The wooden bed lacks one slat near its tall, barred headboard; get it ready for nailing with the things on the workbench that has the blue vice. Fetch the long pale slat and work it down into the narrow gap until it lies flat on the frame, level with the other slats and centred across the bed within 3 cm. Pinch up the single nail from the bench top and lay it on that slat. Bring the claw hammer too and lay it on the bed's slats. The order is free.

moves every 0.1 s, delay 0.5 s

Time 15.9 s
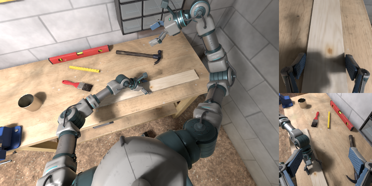C564 R516606379420559507509500600096e600629334 L517695358570568521529500404083e423650289 E475564

L469471489
L462475486
L458478485
L457479484500500500500
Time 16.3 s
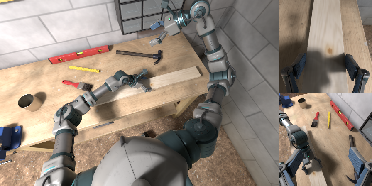C564 R516606379420559507509500600096e600629334 L516682358570569521529500404083e417643291 E475564

L457479485
L457480485
L457480484
L458480484
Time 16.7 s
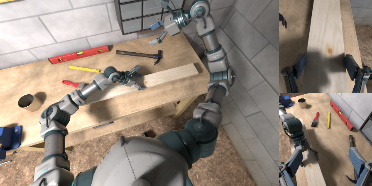C564 R516606379420559507509500600096e600629334 L504672354570568521529500404083e407640287 E475564

L461481486
L467483488
L476487492
L485491494
